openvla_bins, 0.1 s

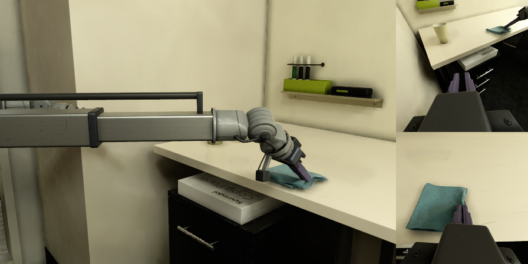R 274 114 868, 59 54 60, 58 23 -78, 2. L -267 15 1107, 87 41 29, 21 21 -95, 13. Camera 1068, 0 -98 -22

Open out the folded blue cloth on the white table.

126 122 129 129 130 122 16 128 128 128 128 128 128 42
